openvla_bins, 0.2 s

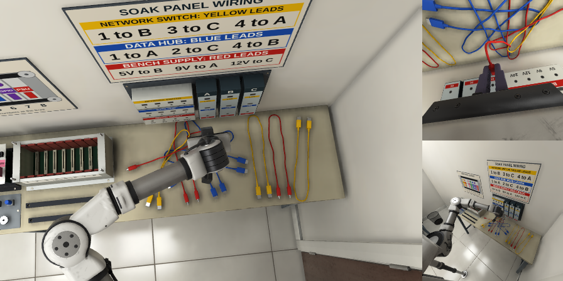R -13 -9 1102, -8 -21 98, -99 15 -5, 11. Base. Camera 1189, 0 -25 -97

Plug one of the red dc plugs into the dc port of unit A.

130 121 130 128 129 132 0 128 128 128
